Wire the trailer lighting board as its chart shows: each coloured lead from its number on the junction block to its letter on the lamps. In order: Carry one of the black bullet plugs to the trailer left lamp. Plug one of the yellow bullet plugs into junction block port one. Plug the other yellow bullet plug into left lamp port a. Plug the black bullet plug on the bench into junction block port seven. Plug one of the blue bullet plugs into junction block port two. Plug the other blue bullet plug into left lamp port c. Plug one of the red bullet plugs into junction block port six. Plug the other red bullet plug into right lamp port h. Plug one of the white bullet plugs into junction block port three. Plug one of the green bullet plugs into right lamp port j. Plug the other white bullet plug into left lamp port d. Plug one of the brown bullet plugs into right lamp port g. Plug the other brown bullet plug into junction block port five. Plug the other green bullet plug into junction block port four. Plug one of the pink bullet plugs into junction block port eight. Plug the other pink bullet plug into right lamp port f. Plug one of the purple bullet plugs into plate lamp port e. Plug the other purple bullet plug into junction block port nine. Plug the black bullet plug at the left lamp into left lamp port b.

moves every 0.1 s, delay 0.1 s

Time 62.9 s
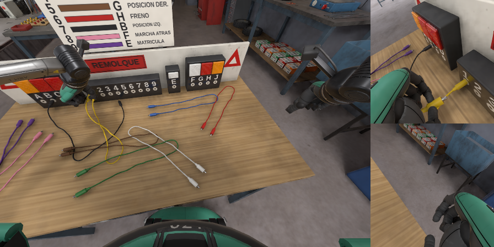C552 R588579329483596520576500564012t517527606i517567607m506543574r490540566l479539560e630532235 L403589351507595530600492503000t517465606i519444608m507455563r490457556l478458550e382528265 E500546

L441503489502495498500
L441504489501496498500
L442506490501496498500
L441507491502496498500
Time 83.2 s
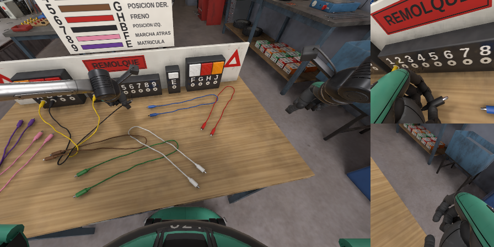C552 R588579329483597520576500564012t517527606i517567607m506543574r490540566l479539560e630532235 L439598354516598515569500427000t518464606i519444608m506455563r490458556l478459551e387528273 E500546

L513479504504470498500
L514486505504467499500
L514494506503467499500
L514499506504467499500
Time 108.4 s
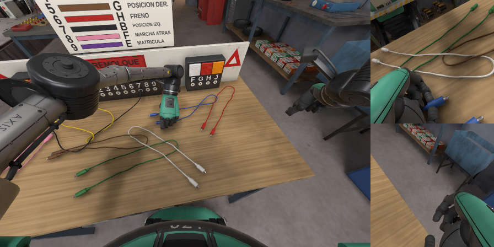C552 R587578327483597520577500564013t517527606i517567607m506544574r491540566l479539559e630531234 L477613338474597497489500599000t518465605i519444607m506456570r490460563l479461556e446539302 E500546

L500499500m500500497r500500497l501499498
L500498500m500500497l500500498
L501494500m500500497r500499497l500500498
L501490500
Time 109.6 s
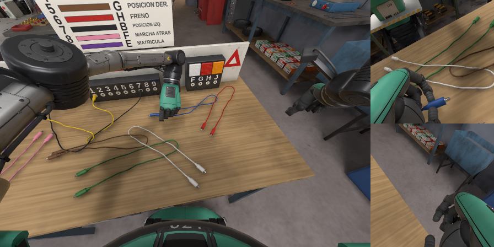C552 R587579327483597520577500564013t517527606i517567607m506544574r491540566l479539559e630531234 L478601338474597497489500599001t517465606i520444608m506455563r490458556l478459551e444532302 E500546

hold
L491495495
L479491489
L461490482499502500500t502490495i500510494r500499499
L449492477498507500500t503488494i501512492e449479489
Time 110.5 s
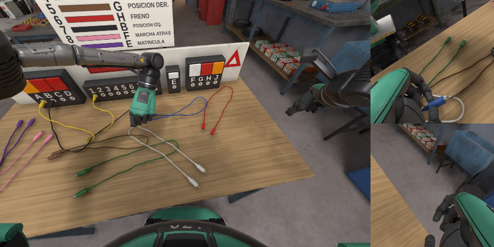C552 R587579327483597520577500564013t517527606i517567607m506544574r491540566l479539559e630531234 L451597328473596502515503599000t519465606i519444607m506455563r490457556l478459551e418522296 E500546

L455499496495535504500i504518487
L457500499496535505500
R500499500 L458500504497535506500
L459501509497536506500
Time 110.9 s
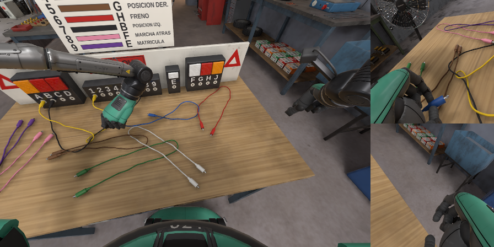C552 R587579327483597520577500564013t517527606i517567607m506544574r491540566l479539559e630531234 L435597326471595509553509584000t519465605i519444607m506455563r490457556l478459551e411519292 E500546

L459502518498535506500e484489488
L459502527499534506500e485490487
L462503539499530505500e487496490
Re499500500 L467503547500525504500e487511493
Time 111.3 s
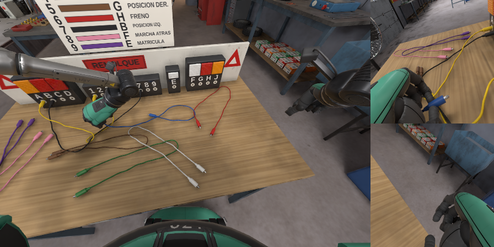C552 R587579327483597520577500564013t517527606i517567607m506544574r491540566l479539559e630531234 L419598333471593521585515550000t519465605i519444607m506455563r490457556l478459551e404515287 E500546

L475503546500517503500e493517499
L483503538501509503500e499516503
L491502527501504502500e506507506
L496500518501502501500e506503505
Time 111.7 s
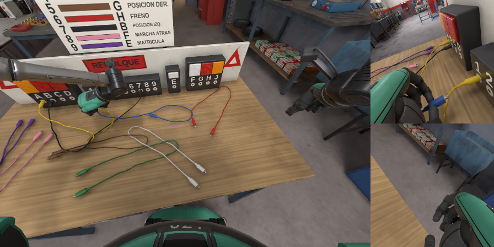C552 R587578327484597520577500564013t517527606i517567607m506544574r491540566l479539559e630531234 L409599350473592527594519528000t519465605i519444607m506455563r490457556l478459551e401519286 E500546

L499498509
Lt501484491i503516489m500499499
Lt500489495i502512493m500499498r500499499l500499499
Lt500492497i502509495m500499499
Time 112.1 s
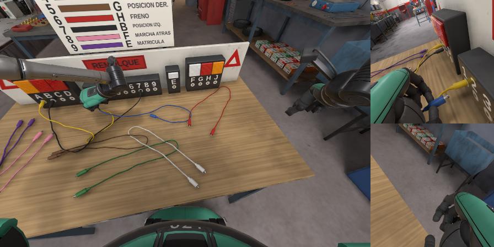C552 R587579327483597520577500564013t517527606i517567607m506544574r491540566l479539559e630531234 L408599355473592528595520526001t519465605i519444607m506455562r490457556l478459551e403521287 E500546

hold
L500500500t501491496i500509494m500500501
hold
hold
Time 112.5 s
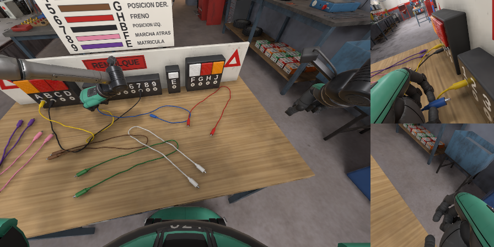C552 R587579327483597520577500564013t517527606i517567607m506544574r491540566l479539559e630531234 L408599355473592529595520526002t518466606i521444608m506454562r490457555l478458550e403521287 E500546

hold
hold
hold
hold
L499500501
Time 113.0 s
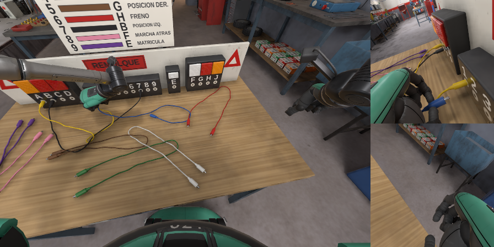C552 R587579327483597520577500564013t517527606i517567607m506544574r491540566l479539559e630531234 L408600355473592529595520526002t518466606i519444608m506454562r490457555l478458550e403521287 E500546

L498503506497500499500e501507502
L497506511494500499500e504513505
L496509515493500499500e508516508
L496509516493501499500t502491495m500501500r500500501l500501501e512510509
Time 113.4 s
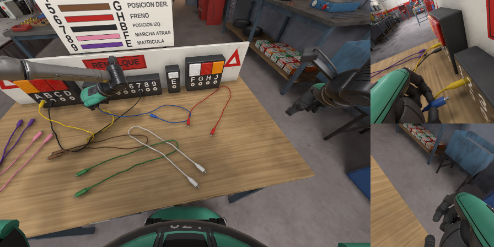C552 R587578327483597520577500564013t517527606i517567607m506544574r491540566l479539559e630531234 L407601357474594524595520525002t518466606i519444608m506454562r490457555l478458550e405524289 E500546

L496507514494501499500t502489494i502511494e512507508
L497504511496500499500t502486492i502513492
L498502508t502484491i503514490
L499501507t501489494i502511493r500500499
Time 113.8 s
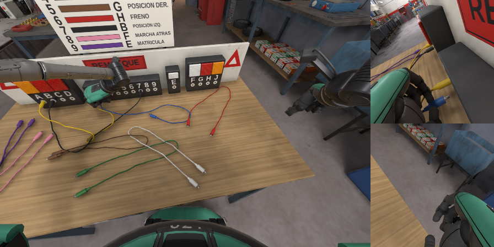C552 R587579327483597520577500564013t517527606i517567607m506544574r491540566l479539559e630531234 L406604363475595517595520523001t519466606i519444608m506455562r490457556l478458551e409528292 E500546

L499500506t501491496i501509495
L499499506
L499499506
L499499506
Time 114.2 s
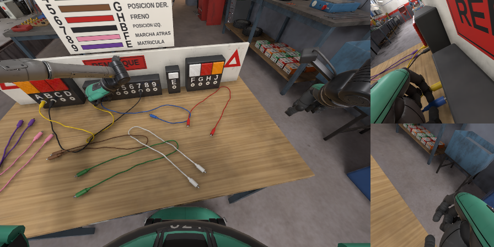C552 R587579327483597520577500564013t517527606i517567607m506544574r491540566l479539559e630531234 L405604365476595517595520523001t519466606i519444608m506455562r490457555l478458551e410528293 E500546

L499499505
L499500503t502489494i502511493
Lt502487493i503513492
Lt502485492i502515490
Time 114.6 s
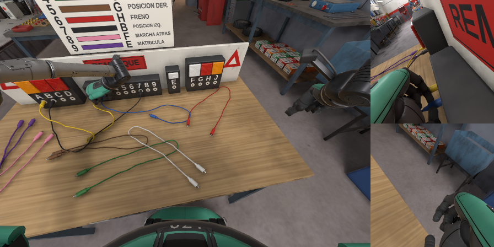C552 R587579327483597520577500564013t517527606i517567607m506544574r491540566l479539559e629531234 L405604367475595517595520524001t518465606i522444608m506455562r490457555l478458551e411529294 E500546

Lt502483490i500517487
Lt504481489i504518487
Lt504480488i504519486
hold
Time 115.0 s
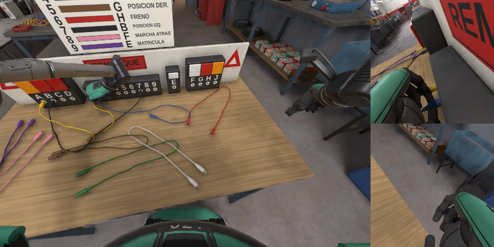C552 R587579327483597520577500564013t517527606i517567607m506544574r491540566l479539559e629531234 L405604367476595517595520523000t517465606i519444608m506455562r490457555l478458551e411529294 E500546

L498500503
L498500506
L499499508
L500499508
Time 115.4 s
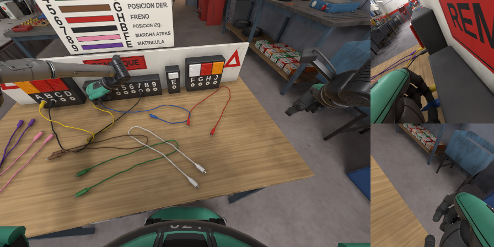C552 R587579327483597520577500564013t517527606i517567607m506544574r491540566l479539559e629531234 L405604368475595517595520523000t517465605i519444608m506455562r490457555l478458551e412529294 E500546

L500500508
L499500507
L498500506
L496499505
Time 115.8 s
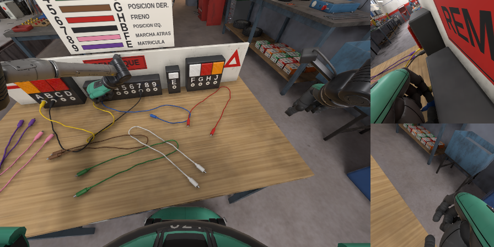C552 R587579327483597520577500564013t517527606i517567607m506544574r491540566l479539559e630531234 L405605369475595517595520524000t517465605i519444608m506455562r490457555l478458551e413530295 E500546

L496499506
hold
L498499507
L499499507
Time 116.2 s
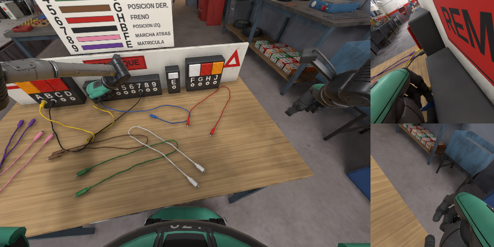C552 R587579327483597520577500564013t517527606i517567607m506544574r491540566l479539559e629532234 L404604369475595517595520523000t516465605i519444608m506455562r490457555l478458551e412530295 E500546

hold
hold
hold
L499499503
L500499500t503485492i503515490
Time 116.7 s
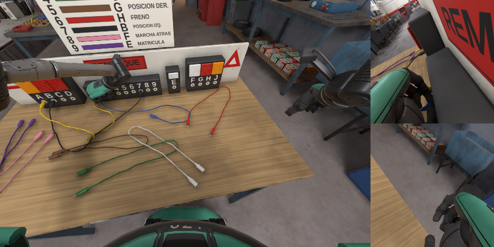C552 R587579327483597520577500564013t517527606i517567607m506544574r491540566l479539559e629532235 L404604369475595517595520523000t516465605i519444608m506455562r490457555l478458551e413530295 E500546

L500499499t501495497i501506497
Lt499500500i499500500
Lt500501500i500499500
Lt500502500i500499500
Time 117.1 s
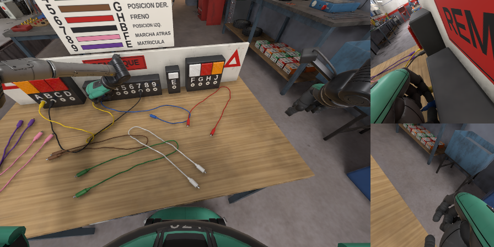C552 R587579327483597520577500564013t517527606i517567607m506544574r491540566l479539559e630531234 L405604368475595517595520523002t516465606i518442608m506455562r490457555l478458551e412529294 E500546

Lt500503499i500499499
Lt500505501i500497499
Lt500504499i500497499
Lt500501500
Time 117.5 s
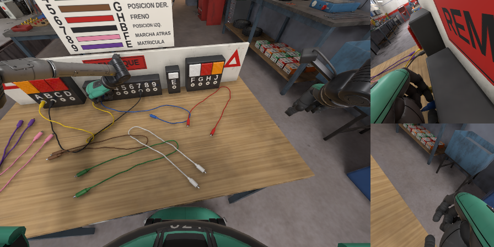C552 R587579327483597520577500564013t517527606i517567607m506544574r491540566l479539559e630531234 L405604368476595517595520523007t516470606i518440608m506455562r490457555l478458551e412529294 E500546

Lt500498499
Lt500498500
L500499499
L501497498
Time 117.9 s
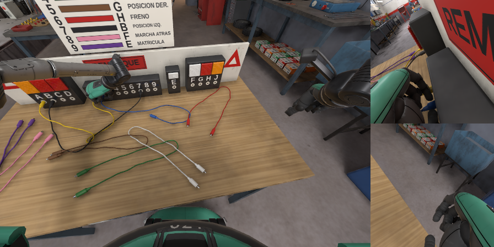C552 R587579327483597520577500564013t517527606i517567607m506544574r491540566l479539559e630531234 L405604368476595517595520523007t516469605i518439607m506455562r490457555l478458551e412529294 E500546

L503490496i500499500m500500501r500501501l500500501
L505484494t501500501m500501506r500502504l501501504
L510480488500499499500m500500507r500503505l501501503
L516480483500497499500t501503501i499496501m500500506r500502506l501502505
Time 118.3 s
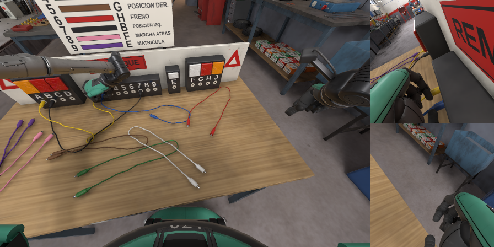C552 R587579327483597520577500564013t517527606i517567607m506544574r491540566l479539559e630531234 L406600366476595517595520523007t516469606i518438607m506456566r490458558l478459553e410527293 E500546

L532481478501492497500t501504500i499496500m500500506l500500503
L549484476503487495500m500501505l500500503
L561489477504484494500r500500502l500500502
L566496479503484494500r500500502e526500513
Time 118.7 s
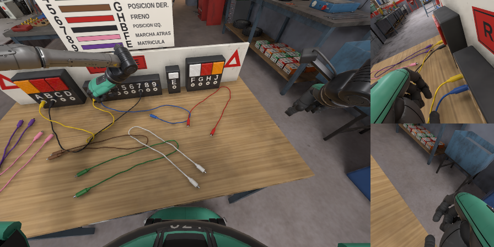C552 R587579327484597520577500564013t517527606i517567607m506544574r491540566l479539559e630531234 L424593356479596518591513538013t517473606i517434607m506457573r490460563l478460557e411523293 E500546

L567502482503484494500r500500502e535496515
L567505484504484495500r500500502l501500501e541495515
L566509486505484495500r500500502e545499515
L565513487504486495500
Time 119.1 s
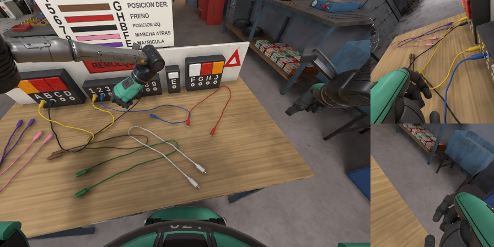C552 R587579327484597520577500564013t517527606i517567607m506544574r491540566l479539559e630532234 L447594350481597518583506555013t518473606i517434607m506457574r490460565l479460559e422521297 E500546

L554516490503490496500l500501501
L541516493502494498500
L524515496
L513512497
